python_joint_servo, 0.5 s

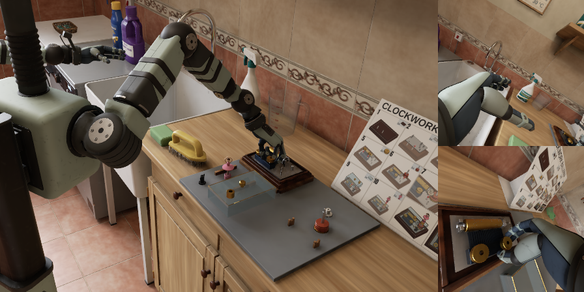R joints 129 0 -12 93 28 -24 62, 525 -406 73, 0 0 -100, 12 -99 0, 29, tips 13 19 104, 20 61 105, 5 60 105, -8 34 55. L joints 142 74 28 116 -9 -7 1, 533 203 271, 19 -97 -15, -98 -19 0, 81, tips 13 10 103, 18 -89 104, 3 -89 105, -11 -90 102. Torso joints 738. Base. Camera -514 -808 761, 75 42 -51, 50 -86 3
right.servo_j([2.248, -0.006, -0.218, 1.627, 0.496, -0.417, 1.077])
right.gripper.move(0.029)
right.move_thumb(0.013, 0.019, 0.104)
right.move_index(0.020, 0.061, 0.105)
right.move_middle(0.005, 0.060, 0.105)
right.move_ring(-0.008, 0.034, 0.055)
left.servo_j([2.476, 1.289, 0.491, 2.024, -0.164, -0.116, 0.014])
left.gripper.move(0.081)
left.move_thumb(0.013, 0.010, 0.103)
left.move_index(0.018, -0.089, 0.104)
left.move_middle(0.003, -0.089, 0.105)
left.move_ring(-0.011, -0.090, 0.102)
torso.move(0.738)
base.move(0.000, 0.000, 0.000)

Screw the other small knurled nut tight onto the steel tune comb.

right.servo_j([2.410, 0.204, -0.415, 1.863, -0.120, 0.118, 0.052])
right.move_thumb(0.013, 0.018, 0.104)
right.move_ring(-0.008, 0.033, 0.055)
left.servo_j([2.473, 1.285, 0.492, 2.022, -0.165, -0.115, 0.015])
